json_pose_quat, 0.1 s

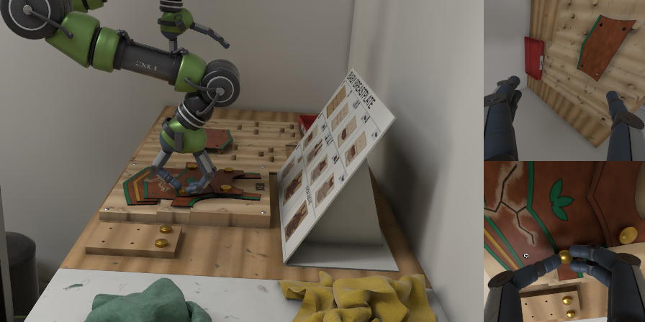R 419 -205 11, 2 1 -100, 99 -16 1, 10, tips 0 -13 128, 12 15 131, -12 14 130. L 442 269 196, 58 8 -81, -80 -11 -59, 126, tips 0 75 145, 12 -74 147, -12 -74 147. Base. Camera 465 -1261 453, 6 94 -33, 100 -5 4
{"right": {"position": [0.419, -0.205, 0.011], "rotation": [0.001, 0.761, 0.649, 0.010], "gripper": 0.010, "thumb": [0.000, -0.013, 0.128], "index": [0.012, 0.015, 0.131], "middle": [-0.012, 0.014, 0.130]}, "left": {"position": [0.442, 0.269, 0.196], "rotation": [0.235, -0.716, 0.625, -0.202], "gripper": 0.126, "thumb": [0.000, 0.075, 0.145], "index": [0.012, -0.074, 0.147], "middle": [-0.012, -0.074, 0.147]}, "base": [0.000, 0.000, 0.000]}

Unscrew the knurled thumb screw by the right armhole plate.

{"right": {"position": [0.420, -0.206, 0.010], "rotation": [0.000, 0.519, 0.855, 0.000], "gripper": 0.000, "thumb": [0.000, -0.011, 0.127], "index": [0.012, 0.012, 0.129], "middle": [-0.012, 0.012, 0.129]}}
